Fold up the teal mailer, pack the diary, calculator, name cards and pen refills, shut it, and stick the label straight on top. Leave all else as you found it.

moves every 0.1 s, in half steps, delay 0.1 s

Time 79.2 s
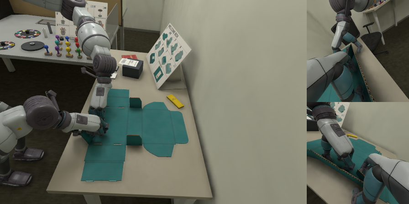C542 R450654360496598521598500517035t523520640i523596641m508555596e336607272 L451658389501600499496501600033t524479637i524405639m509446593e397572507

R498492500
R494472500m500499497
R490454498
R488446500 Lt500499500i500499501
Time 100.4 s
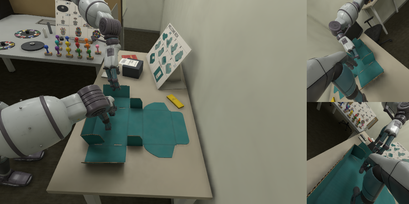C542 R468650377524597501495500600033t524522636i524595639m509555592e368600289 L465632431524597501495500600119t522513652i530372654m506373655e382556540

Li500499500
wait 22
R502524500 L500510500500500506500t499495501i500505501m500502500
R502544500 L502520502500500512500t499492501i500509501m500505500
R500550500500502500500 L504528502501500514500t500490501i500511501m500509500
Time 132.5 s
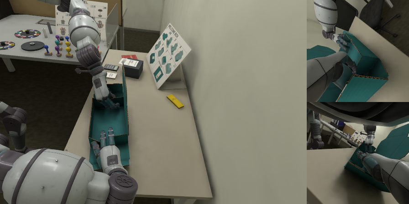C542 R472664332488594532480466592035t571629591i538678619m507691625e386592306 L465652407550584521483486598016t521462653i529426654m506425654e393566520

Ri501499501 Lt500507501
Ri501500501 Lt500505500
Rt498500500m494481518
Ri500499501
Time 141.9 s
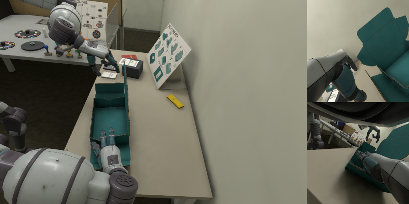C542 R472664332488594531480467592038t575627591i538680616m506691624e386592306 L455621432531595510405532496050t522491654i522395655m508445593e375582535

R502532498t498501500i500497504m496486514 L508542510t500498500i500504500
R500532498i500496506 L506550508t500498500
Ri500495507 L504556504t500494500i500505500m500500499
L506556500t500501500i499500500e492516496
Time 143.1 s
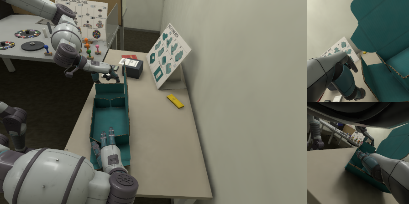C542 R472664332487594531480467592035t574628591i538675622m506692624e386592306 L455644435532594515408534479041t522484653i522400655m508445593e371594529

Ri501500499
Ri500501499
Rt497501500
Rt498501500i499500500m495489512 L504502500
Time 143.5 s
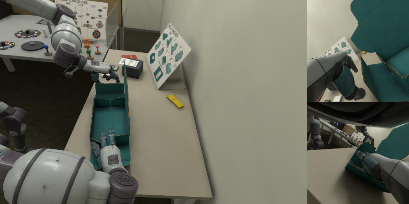C542 R472664332487594531481467592036t575627592i538677620m506688627e386592306 L455644435532594515408534479041t522484653i522400655m508445593e371594529

Ri500499500
Ri501500500m495489512
R502530498t498501499i500500501
Rt497501499i500499501m496487513
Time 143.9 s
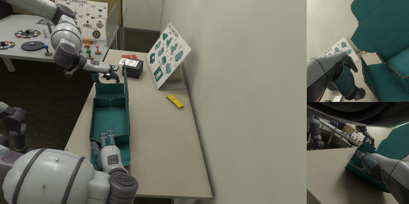C542 R472664332487594531481467592036t574627592i538677619m506691625e385592306 L455643435532594515408534479041t522484653i522400655m508445593e371594529

Ri500500501 Le494510496
Rt497501500i500501499 Le482530493
Rm496488512 L504506498e470546489
Rt498501500m496490511 Le463552485
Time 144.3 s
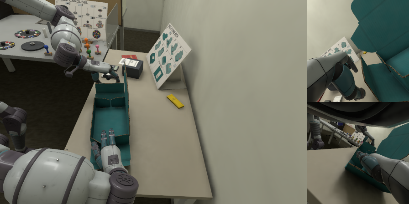C542 R472664332487594531480467592035t574627592i537678619m506688627e386592306 L455643435531594515408534479041t522484653i522400655m508445593e370596529

Ri501501499 Le463552483
Ri502501498m496489511 Le463552481
Rt497502500i502501497m496489512 L504506498500500500500e461552479
Ri502502496 Le461550477
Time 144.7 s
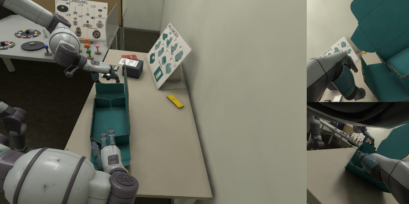C542 R472664332487594531480467592035t574627592i537677620m506688627e386592306 L455643435531594514408534479041t522484653i522400655m508445593e363607525

Rt496502500i501501498 Le467542479
hold
Ri500500499
Ri500500499 L504504500
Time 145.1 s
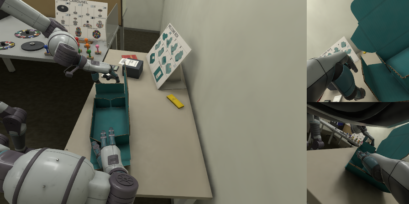C542 R472664332487594531481467592036t572628591i538678617m506691624e386592306 L455643435531594514408534479041t522484653i522400655m508445593e357614521

Ri500501499m496487514
Ri500499502m496486514
Rt499500500i500498503 L504508496
Ri499498504m496487514 L507522484
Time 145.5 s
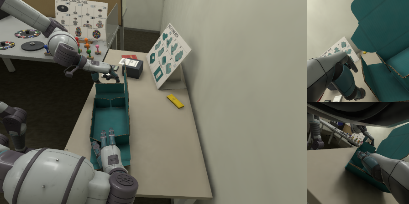C542 R472664332487594531481467592035t572629591i538678617m506689626e386592306 L455643435532594514408534479041t522484653i522400655m508445593e357614522

Ri500500501m496488512 L513532467
Ri500498502m496488512 L514522457
L512502457
Ri500498503 L512484455
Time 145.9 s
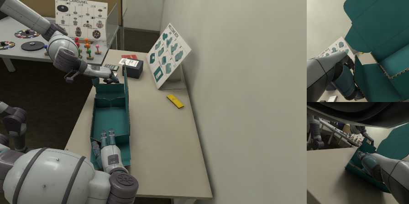C542 R472664332487594531481467592034t572628591i537677619m506687628e386592306 L457647429531594514408534479041t522484653i522400655m508445593e358617516

Rt499500501i500498503 L510476454t500501500i500499500e529500463
Ri500499502m495490510 L510476450500504496500e527498469
Rm495491510 L510484448502510492500t502502500i500498500e519498477
L508490446501518484500t502503500e508500490
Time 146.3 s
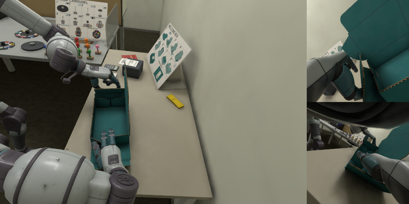C542 R472664332487594531481467593034t572628592i537678619m506687628e386592306 L458642420533593514408535481041t520484653i522400655m508445593e363617510

Ri501499501 L508492450503524480500e500496504
Ri501498501m495490511 L504498458501530482500t503502500e495492522
Ri501499500 L503500468499534486500e493484538
Rt499501500i501499501m496489512 L501504478498538490500e492476552
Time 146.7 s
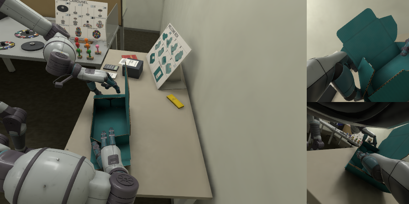C542 R472664332487594531481467592035t572628592i537676620m506691625e386592306 L460639410546588508411546498043t520486653i522399655m508445593e364616510

Ri501500500 L499504484498540494500t502499500i500501500
L500506488498540498500t502496500i500503500m500500499
Rt500500499i500499501 L500508488498542500500t502492500i501508500m500500496
Rt499501499 L502506490500542504500t502487499i502514499e510452552
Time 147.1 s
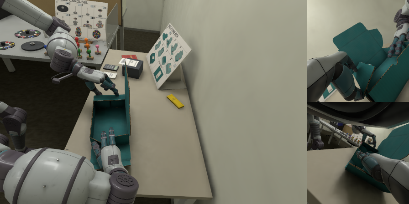C542 R472664332487594531481467592036t573628592i538676620m506691625e386592306 L459639407550586495416550522042t520484653i521399655m508445592e363610520

Rt498501499 L504506490502540510500t503482498i502518498m500500496e522440547
Ri500499501m496488513 L504508490505538514500m500500496e532434539
L504508490505536514500t503489499i501508499m500500496e533434531
Rt498501500i501500500 L506508492502524510500t503495500i500501500m500500496e523454519
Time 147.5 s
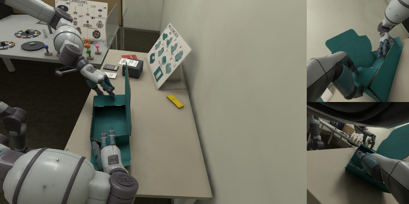C542 R472664332487594531481467592035t573628591i537676620m506691625e386592306 L458640405543589485423545546026t519475652i522413654m508445587e366600529

Ri501501500m496488513 Lt504497500i500498500m500500496
L506506496t503498500i499496501
Rt497501500 Lt503499500i499496501m500500499
Rt498501500i500500501m496488512 Lt503500500i499496500m500500502
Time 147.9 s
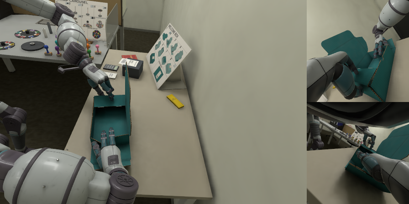C542 R472664332487594531481467592036t573628591i538678619m506690625e386591306 L458640404539590482426542552028t518476653i522411654m508445582e369594532

Rt497501500 Li500497500m500500504
Ri500498502m496488512 Li500499500m500500508
Rt498501500i500495505m496490510 Lt504503501i500496501m500500508
Rt496501500i501495505 Lt505505501i500495500m500500506
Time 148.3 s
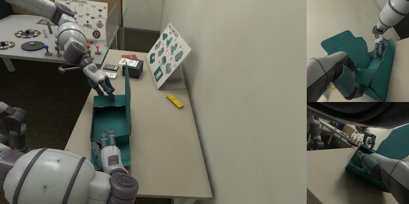C542 R472664332487594531481467592034t574628592i537676622m506687628e386591306 L458640404539590482426542552031t518477653i522407654m508446589e369593532

Ri502502496m496491509 Lt505505501
Rt496501501i502505492
Ri502506491 Lt504502500
Rt495502501i502505492m496493508 L504506498502504502500t502499500i500503500
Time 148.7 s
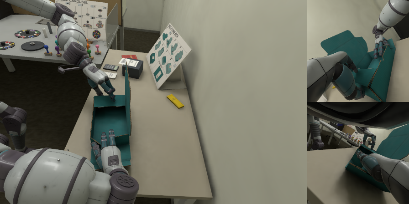C542 R472664332486594531481467592033t575627591i537674624m506687628e386591306 L458640404539590482426542552039t521483654i522403654m508446593e369594532

Rt494502501i501504493m496493508 L502510498506516506500t500494499
Ri501503493 L502510498508524510500t500487499i501509500m500500497
Rt492502500i501503493m496491510 L504512498510528512500t501479497i502517498m500501496
Rt492502500i501500497m496491510 L504514496511528514500t502473495i503525495m500500496
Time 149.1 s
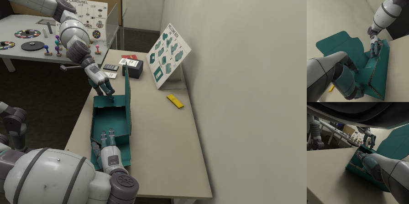C542 R472664332487594531481467592036t573628592i538678619m506690625e386591307 L457641404533592482431537562031t521478653i522407655m508446591e372588533

Rt496501500i501504493 L504514496511528514500t502479496i502518496m500500496
Rt497501500i501501499 L506510496508522512500t503479496i502514497m500500496
Rt496501500 L506506496504512508500t503487498i500504500m500500496
Rt497501500i500498503m496490510 Lt502493499i499499501m500500496
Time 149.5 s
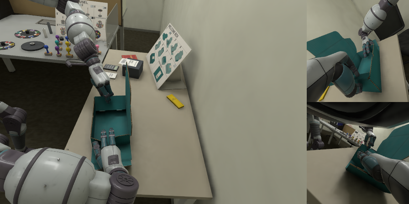C542 R472664332487594531481467592036t569629592i538680613m506690625e386591306 L456643404524596483441528575011t520466652i524423652m509446586e380574534

Rt498501500i500498504 Lt503497500i499495502m500500496
Ri501498504 Lt503500500i499493501m500500496
Rt499500500i501497505m496492509 Lt503501500i499493501m500499498
Rt502500500 Lt503501501m500499500
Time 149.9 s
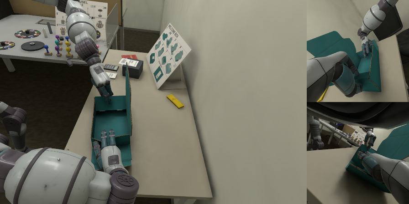C542 R472664332486594531481467593034t569629592i537681614m506687628e386591306 L457643404523596483441528576015t520467652i523417654m509446581e382571533

Ri501494507m496493508 Lt501501500m500500503
Rm496493508 L504508496502506502500t501501500i500499500m500500503
Rt501500500i501495506m496493507 L502514496508520506500t501501500i500499500m500500506
Rt501500500 L504516496514530507500m500500508e557398472
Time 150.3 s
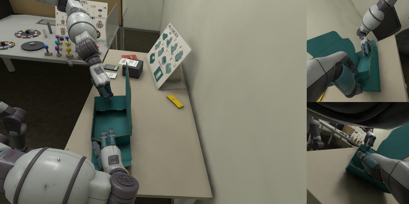C542 R472664332486594531481467593035t572628592i538677618m506690626e386591306 L456643403521596483443526578020t521470653i522414654m509445583e382571533

Rt501500500i501498503 L506516496516534509500t501499500i500501500m500500508
Rt502499500i501497503 L506516500516532509500t501494500i501505500m500500503
Ri501498503m496493508 L506516502514528509500m500500499
L506516504512522508500
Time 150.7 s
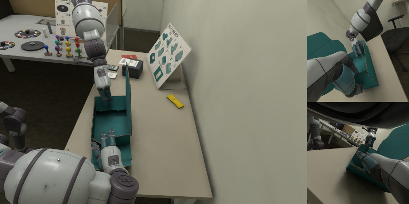C542 R472665332486594530481467593034t575627592i538675622m506689626e386591306 L456646403514598489462515591018t522468653i523413654m509446591e394549526

Rt497501500i500500501 L506514504510518506500t500496499i501506499m500500498e519470471
Rt496502500i500502499 L504516504508516504500e509496484
Rt495502500i500502498 L502516502508514504500t500497499
Rt495502500i500501498 L502516502506512504500
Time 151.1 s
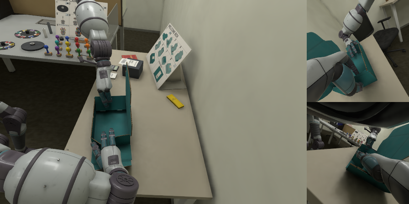C542 R472665332487594530481468593037t576627591i538677620m506690625e386592306 L456648404510599494473509596013t522464652i523417654m509446588e399541519

Rt494502500 L502516504506512504500i500503500
Rt493502500i500502497m497491510 L500516506502510502500
L500514506498504500500
L500514508496500500500t500499500i501504499
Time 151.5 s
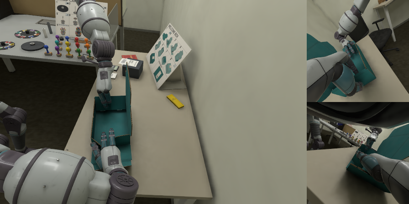C542 R472665332487594530481468593036t575627591i537675623m505690625e386592306 L456648404509599495481506598012t522463652i523417654m509445587e399544519

Ri501503495m497491511 L500514510494500498500t500498500
Rm498491511 L500514510494500498500
Ri501504494 L500514512492500498500
Rm500499501 L500512508492502498500t500496500i500503500
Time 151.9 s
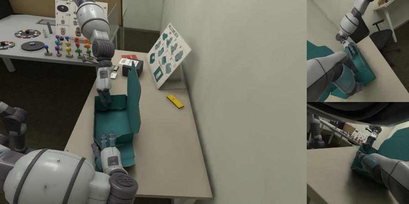C542 R472667331486595528482469593031t573628591i537675623m504683634e386592306 L456648405511599492481510598012t522464652i523418654m509445587e397546522

Rt496501501i501504494m502506493 L498512510492502498500t500495499i500504500m500501501
Ri501504493m503507491 L496512508492500498500t500493498i500505499m500501500
Rt496501501i501504493 L498512508492500498500t500491498i501507499
Rt496502501i501505492 L498510506494500498500t500490498i501508499m500501499
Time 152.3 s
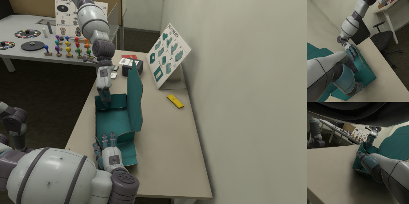C542 R472667332485595526482472594033t572628591i538677621m506685632e386592307 L456648406513598487482515597012t522464653i523419654m509445587e394550525

Ri501505491 L498504506t500489497i501508498
Rt494502501i501505490 L498498502t500488497i501508498m500501499
Rt495502501i500505490 L498494500t500487497i501510497m500501499e498496504
Ri500505490 L500494498500500500500t500486496i501510497m500500499e504490498
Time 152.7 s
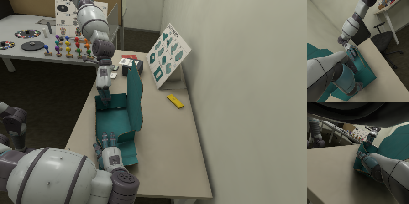C542 R472668332485596525483472594035t571629592i538682614m506685631e386592306 L456648407513598486483516597010t522463652i523421654m509445586e393551527

Rt496501500i500501497 L500502498506500502500t501485496i502511497m500500499e511482486
Rt495502500i500499501 L500516496512500504500t501485496i502512497m500500499
Rt496501500i500494507 L500520494514500501500t501485496i502513497m500500499
Ri500497504 L500518496512500502500t501484495i502513496m500500498
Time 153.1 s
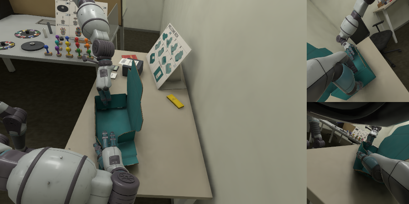C542 R472667331485596526483472594036t571628592i538683609m506685631e386592306 L456648407512599491482511598007t522461652i524423654m509445584e395547525

Rt497501500i500498503 L500516496t501483495i502512496
Ri500500502 L500516498t501482495i502512496
Rt498501499i500499503 Lt501481494i502513496m500500499
Ri500499503
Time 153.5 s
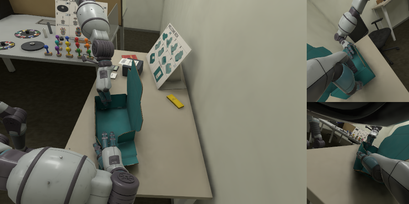C542 R472667332485595526482472594035t571628592i538681613m506685631e386592307 L456649407512599495482507598005t522460652i524424653m509445582e397544522

Rt498501499i501498503 Lt502480494i503514496m500500499
Ri501498503 Lt502479493i503515495m500500499
Rt497502499i500498503
Lt502478493i502517494m500500499
